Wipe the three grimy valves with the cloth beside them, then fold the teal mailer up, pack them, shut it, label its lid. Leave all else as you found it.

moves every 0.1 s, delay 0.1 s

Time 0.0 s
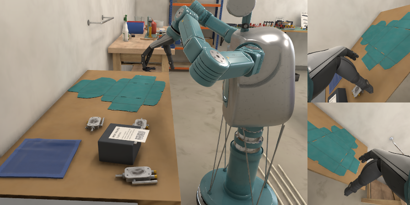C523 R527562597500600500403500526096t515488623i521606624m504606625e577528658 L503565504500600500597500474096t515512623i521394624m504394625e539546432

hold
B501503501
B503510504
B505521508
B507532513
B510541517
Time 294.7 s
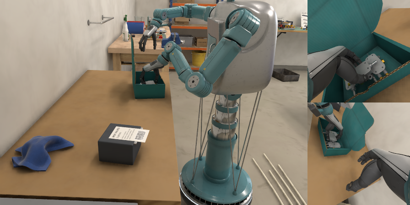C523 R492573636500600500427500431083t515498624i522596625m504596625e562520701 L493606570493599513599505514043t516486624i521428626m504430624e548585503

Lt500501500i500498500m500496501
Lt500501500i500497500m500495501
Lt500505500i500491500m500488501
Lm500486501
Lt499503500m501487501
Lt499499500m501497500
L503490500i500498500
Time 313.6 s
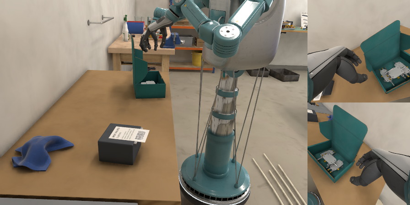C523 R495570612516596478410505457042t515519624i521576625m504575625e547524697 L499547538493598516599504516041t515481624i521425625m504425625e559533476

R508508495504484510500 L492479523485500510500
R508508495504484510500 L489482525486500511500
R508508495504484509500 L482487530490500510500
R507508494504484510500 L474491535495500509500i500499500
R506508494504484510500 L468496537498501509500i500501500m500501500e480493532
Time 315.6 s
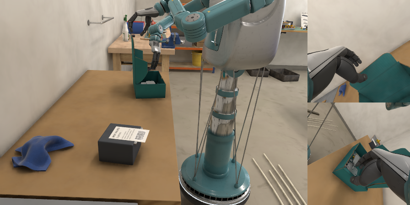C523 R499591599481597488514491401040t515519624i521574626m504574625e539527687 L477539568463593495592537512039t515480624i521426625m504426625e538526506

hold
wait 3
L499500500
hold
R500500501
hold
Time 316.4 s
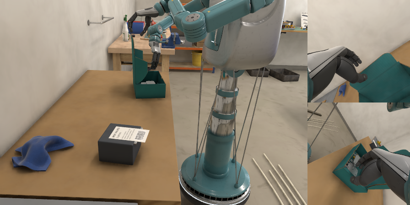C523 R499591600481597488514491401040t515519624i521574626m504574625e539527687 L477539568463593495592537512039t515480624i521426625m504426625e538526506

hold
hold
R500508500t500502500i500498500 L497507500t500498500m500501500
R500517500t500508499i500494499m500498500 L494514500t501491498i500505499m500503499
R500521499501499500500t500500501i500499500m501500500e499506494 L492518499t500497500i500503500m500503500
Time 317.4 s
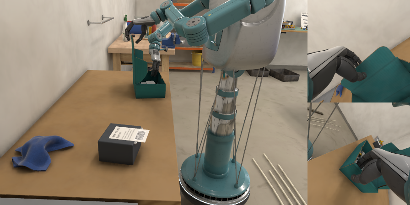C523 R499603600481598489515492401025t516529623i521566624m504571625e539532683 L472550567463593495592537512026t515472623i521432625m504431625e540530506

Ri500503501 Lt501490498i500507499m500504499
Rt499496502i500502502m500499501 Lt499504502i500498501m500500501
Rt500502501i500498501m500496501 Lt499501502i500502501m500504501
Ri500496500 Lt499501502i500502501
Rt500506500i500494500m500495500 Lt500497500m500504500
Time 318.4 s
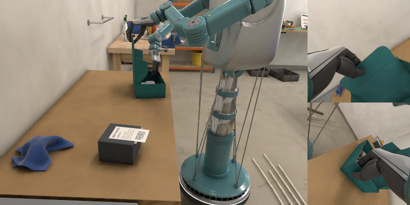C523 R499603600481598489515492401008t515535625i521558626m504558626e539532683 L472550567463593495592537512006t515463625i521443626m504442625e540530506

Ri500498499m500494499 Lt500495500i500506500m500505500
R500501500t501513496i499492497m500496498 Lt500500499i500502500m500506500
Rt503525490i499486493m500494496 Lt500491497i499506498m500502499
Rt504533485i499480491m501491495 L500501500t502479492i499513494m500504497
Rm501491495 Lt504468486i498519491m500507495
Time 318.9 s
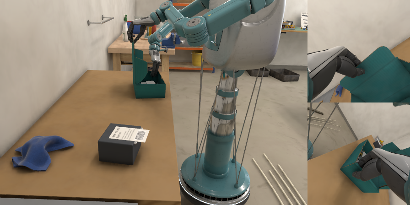C523 R499604600481598489515492401004t515537624i520555625m504556625e539532683 L472550567463593495592537512000t515461625i521447626m504446625e540530506

Ri500480491m501490495 L501500500500500502500t504468484i498520490m501509495
R499501500 L507501501499500508500
R499503500 L513502502498501515500
L517503503497501519500t504470485i497521490m500510495
L517504503497500521500e510512494
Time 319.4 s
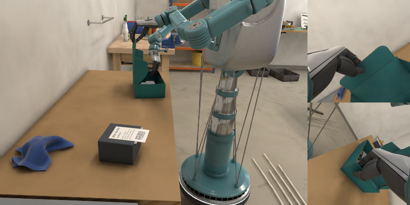C523 R499604600480597489515492401004t515537624i518555625m504556625e539532683 L476550568448585493584553511000t515459624i522447626m505446625e543534504

L516504503497500521500
L516505502496500520500
L516506502496500520500
R500503500 L515507502497500520500
L514507502497500520500
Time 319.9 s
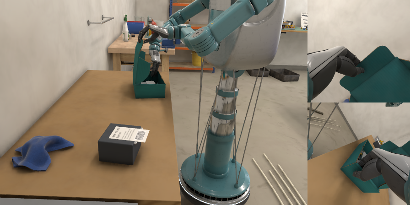C523 R499604600480597489515492401003t515537624i518555625m504556625e539532683 L485552569419558490558581508000t515459624i521447626m504446625e548541503

L514508502497500520500e507509505
L514508502497500519500
L514509502497500516500e510513506
L513509502498500512500e514517505
L512510502499500508500
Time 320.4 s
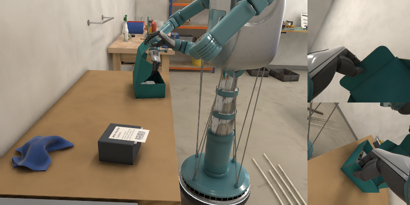C523 R499604600480597489515492401003t515537624i518555625m504556625e539532683 L491555570407535488535594505000t515459624i521447626m504446625e554547505

L504510501
L495509499500500499500
L487509498500500496500
L483509497500500494500t504472487i499523489m500511494
L481509497500500494500
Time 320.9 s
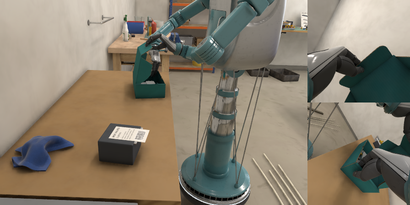C523 R499604600480597489515492401003t515537624i518555625m504556625e539532683 L489558570407536488536593505000t515458624i520446626m504446625e555548506

L481510497501500493500
L484512497501500493500
L487514497501500494500
L492512498t505470484i499521489m502509495
Rt503529486
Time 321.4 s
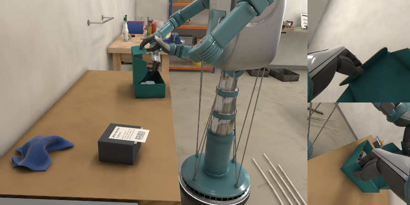C523 R499604600480597489515492401003t515537624i518555625m504556625e539532683 L483561569410541489541591506000t515459625i520447626m503446625e554548506

L498508499
hold
hold
hold
L500507501500501495500t501484494i498511496m500505498
L502507501500501494500t500501500i500500501m500501500
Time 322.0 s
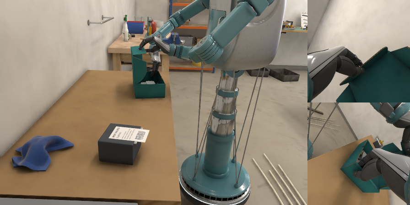C523 R499604600480597489515492401003t515537624i518555625m504556625e539532683 L484562569410542489542591506000t516459624i522446626m505445625e554548506

L503507501500501493500i500499500m500499500
L503506501501500493500i500501499m500501499
L502506501501500491500i500502498m500501499
L502507501501500489500i500503499e498497497
L501508501502500487500t500504499i500497498m500497499
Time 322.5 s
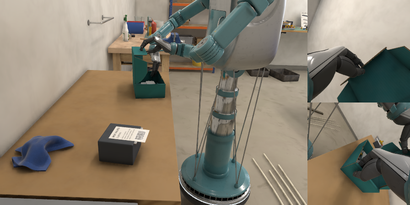C523 R499604600480597489515492401003t515537624i518555625m504556625e539532683 L486563569415552489551586507007t516463625i523442626m505441625e554548505

L501509501502500487500t500502499i499499498m500499499
L501510501502501486500t500507498i499494498m500493499
L501509500502501485500t499504499i499497499m499496500
L501510500503500484500t499509499i499492499m499491500
L500511500503500484500t500511500i498488499m499487500
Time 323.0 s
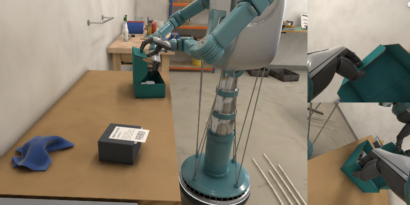C523 R499604600480597489515492401003t515537624i518555625m504556625e539532683 L487567569429570491569572509024t515471624i521434625m504432625e554547504

L500509500t500511501i498486499m499485500
L499505500500500495500i499489499m499488500
Li500495500
Lt500501500i501502501
Li501505502m500502500
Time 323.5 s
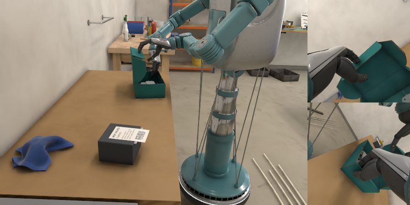C523 R499604600480597489515492401003t515537624i518555625m504556625e539532683 L488569569435576492575565510050t515482624i520419624m503415625e554547504

Rt502522491i501483493m500492496 L499500499i501506502m500504501
Rt501508498i501494498m500497499 L501493499501500496500i501507501m501508501
Rt500499500i500501500m500501500 L502486500501500494500i501507500m501508501e493492497
Rt500499500 L500481500501501494500i500506500
Rt500499500i499502500m500502500 L498481500500501495500
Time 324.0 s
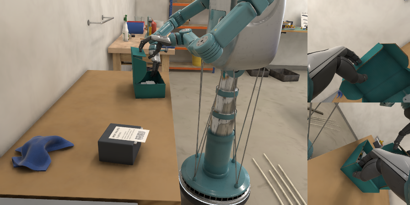C523 R499604600480597489515492401007t515535624i519557626m504557626e539532683 L489564569439579493579561510042t515482624i521426626m504423626e552545503

Rt500498500i499502500m500502500 L495480500500500497500i500502500m500502500
Rt500495500i500506500m500506500 L493480499500499498500i500501499
Rt501488499i501513499m500512499 L496478493502499492500i500500499
R500496500t501498500i502503500m500502500 L502475488503500485500i500498500e490485493
R500477499t500496500i502504500m500504500 L505473485503500482500i500497500
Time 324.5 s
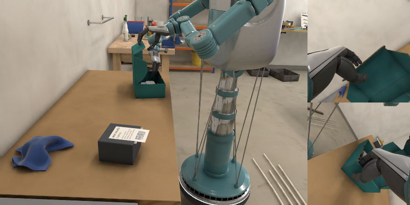C523 R499603600481598489515492401023t515528624i519566625m504565625e539532683 L488552566453588494587547512041t515482624i521427625m504425626e548540502

R499457500500501500500t500498500i502502500m500503500 L505475485502502482500t500502500i500495500m500497500
R498452504500506499500t500491500i501509500m500510500 L500486484501508487500
R498459507500511497500t500498500i501502500m500502500 L495497481501515492500
R498467508500515495500t500495500i500505500m500505500 L492503478501519495500t500504500i500496500m500496500
R498473510501518494500i500502500m500502500 L491504478501520496500t500503500i500498500m500498500
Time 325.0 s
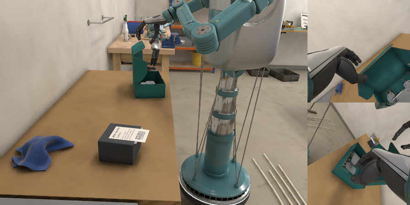C523 R498582602484598492498492400034t515522624i521571625m504572625e539523690 L487548557470595503595530492048t515485624i521421625m504421626e549534490

R497475512501519494500t500491500i500508500m500508500 L491504478501519496500t500505500i500495500m500495500
R497475512501519494500t500498500i500502500m500502500 L491504479501519496500t500502500i500498500m500499500e515485467
R497475512501519494500t500494500i500506500m500506500 L491504479501519496500t500506500i500494500m500495500e514483470
R496474511501519495500t500498500i500502500m500502500 L491505478502519496500t500502500i500498500m500498500
R497475512501520495500t500494500i500506500m500506500 L491504478502520496500t500506500i500494500m500494500
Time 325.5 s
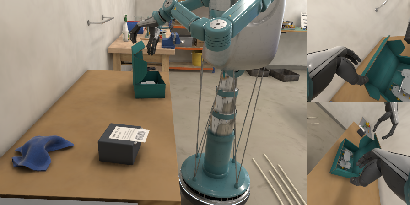C523 R497570609491600498467495406047t515516624i521578625m504578625e542517696 L483550547479597512590524463058t515490624i521416625m504417626e556527474

R497475512500520494500t500498500i500502500m500501500 L491504479501520496500t500502500i500499500m500498500
R497475512500519494500t500496500i500504500m500504500 L491504479501519496500t500507500i500494500m500494500
R494476509500517494500i500502500m500502500 L491504481501518496500
R480480495497510497500t500495500i500505500m500505500e489493493 L494502488501512498500
R465486479492502500500t500498500i500502500m500502500
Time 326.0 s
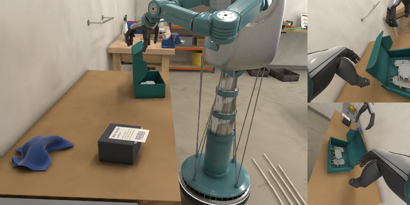C523 R492557611499600496440497420059t515510624i521584625m504584625e541512697 L478552538490598519575520437072t515497624i521410625m504410626e557521470

R457489471490498502500t500494500i500506500m500506500
R457489470490498503500t500498500i500502500m500502500
R462490473491498503500t501494500i500505500m500505500
R468492478492498503500 L501500500
R481495488i500503500m500503500
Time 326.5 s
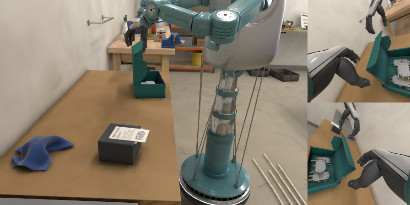C523 R472552598496598481444482419070t515504624i521589625m504589625e530515684 L478552538490598519575520437072t515497624i521410625m504410626e557521470

R493498496498500501500
Rt500499500
hold
hold
R499507499501500499500 L498507501500500499500
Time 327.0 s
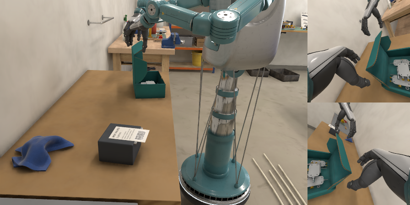C523 R471552597495598480444481420072t515503624i521590625m504590625e530516683 L479552538490598519575520437072t515497624i521410625m504410626e557521470

R498514497501500498500 L497513502500500498500
R497517496501500498500 L496517503500500498500
R496516496501500498500 L495517502499500498500
R497516497501499498500 L496517502499500498500
R497517497 L496516502500500498500
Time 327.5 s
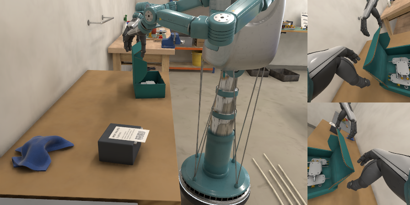C523 R469559596499598481443484419072t515503624i521590625m504590625e529519680 L477559539494598518576516437072t515497624i521410625m504410626e555524473

R497517497501500498500 L496516502500500497500
R497516497t500502500 L496516503t501499500i500501500
R499513496500502499500t500501500i500499500m500499500 L499514503500498499500
R502510496499505500500t500504500i500498500m500497500 L501510504500496500500t500497500i500504500m500503500
R507506497498508501500t500505500m500498500 L505505505501492502500t500496500m500502499
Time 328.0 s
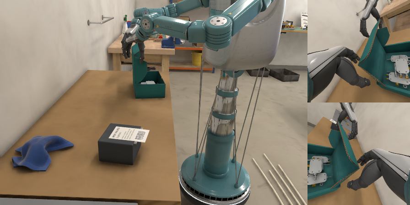C523 R469567594501598482441486421070t515504624i521589625m504589625e528522677 L476567540496598518578514439070t515496624i521411625m504411626e555526475

R510502497498511502500t500513500i500492500m500496499e506502509 L508502507502489503500t500487500i499508500m500505499
R511500497497512503500t500504500i500496500m500496500 L509501507502488504500t500496500i500504500m500504500
R510500496497512504500t500503500i500498500m500498500 L508500506502488504500t500494500i500505500m500503500
R509501496496512504500t501512499i500493500m500494500 L508500506502488505500t501486498i500511499m500507499
R509502496496512504500t502524497i500485499m500491499 L508502506502488506500t502473496i499518498m500510499
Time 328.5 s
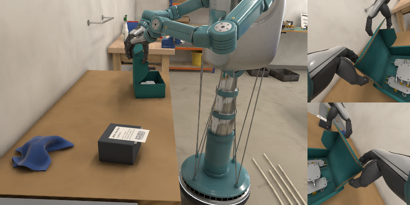C523 R474568592490597477426477437051t515516624i521581626m504583625e533526681 L480568544484597520588523458048t514483624i521423625m504419624e560532474

R512504499496507507500t503531493i499480497m500489498 L511504505502493508500t503471494i499519497m500512499e516513498
R515505501496502511500t500492501i500503500m500500501 L515506504501498511500t501509501i500494501m500499501e521513495
R517507503496500513500t500481502i500510501m500504501 L518508503500500513500t500520502i501488501m500495501
R518508503496499513500t499475502i501512501 L518508503500501513500t500526502i501485501
R517508503496499513500t500483500i501507500 L517508503500501513500t500517500i501491500
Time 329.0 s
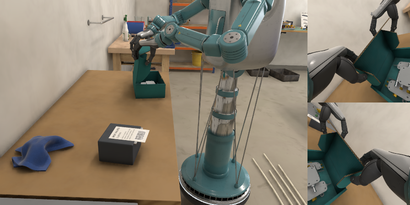C523 R480570592472592472429460442053t515513625i521581626m504580625e543535685 L486570545466592521584539462054t515488624i521418625m504420625e572540472

R516507503496499512500i501504500 L516507502500501512500t501510500
R511505502498499507500t501495500i501501500 L511505501499501508500t501500500i500499500
Rt501510500i500496500m500498500 Lt501484500i500508500m500503500
Rt502525498i499487499m500494499 Lt501470497i499516499m500507499
Rt502536495i499480498m500490498 Lt502463493i499523497m500510498
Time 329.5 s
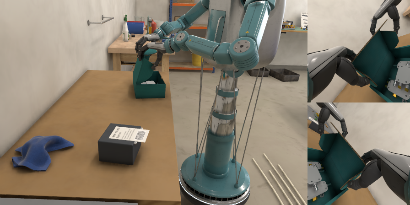C523 R484572593463587469434451443046t515518624i521580625m504577625e550539687 L490572546456587521578549461041t515478624i521421625m504424625e579544472

Rt502530494i499480497 Lt502476495m500507498
Rt501515497i500486498m500492499 Lt501490498i500512498m500507499
Rt500501500i500492499m500494500 Lt500502501i500506499m500505500
Rt499493502i501498500m500497501 Lt499507502i501501500m500502501
Rt498493502i501499500m500500501 Lt499509503i501498501m500499502
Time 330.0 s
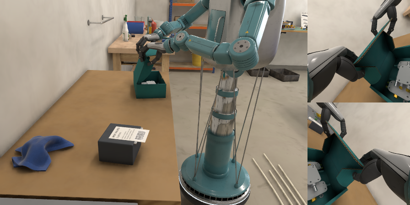C523 R484572593463587469434451443024t515530623i521570625m504567624e550539687 L490572546456587521578549461025t515471623i521430624m504432624e579544472

Rt499494502i501500500m500501501 Lt499505502i501500501m500499502
Rt500498501i500499500m500500501 Lm500500501
L500500501t501498500i500502500m500502500
Rm500499500
R501501500500500501500t501500500i500499500 L501501501500500501500t502499500
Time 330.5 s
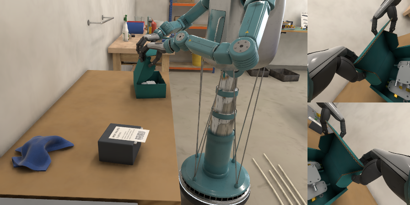C523 R484572593463587469434451442029t513525624i521571625m504568625e550539687 L490572546456587520578549461029t514475624i521429625m504433625e579544472

R506505501499499505500 L505505501500501505500
R511509501498498509500 L511509502499502509500i500501500
R514512502498497511500i500499500 L514512502499502510500
R514512502498497511500t502500500 L514512502499503511500
R513513503498497511500 L513513502498503512500i500501500
